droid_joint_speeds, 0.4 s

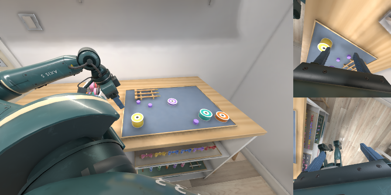R joints -15 136 41 93 -44 102 -148, 379 -295 1107, 0 0 -100, 0 -100 0, 110. L joints 87 128 -69 140 -74 83 -1, 224 419 897, 29 -8 -95, 25 97 0, 72. Torso joints 243. Base. Head 49 37. Camera 87 65 1185, 53 60 -60, 75 -66 0

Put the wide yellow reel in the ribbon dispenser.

[0.00, 0.00, 0.00, 0.00, 0.00, 0.00, 0.00, 0.00, 0.16, 0.05, -0.22, -0.03, 0.19, -0.16, -0.80, 0.34, 0.000, 0.000, 0.000, 0.000, 0.00, 0.00]
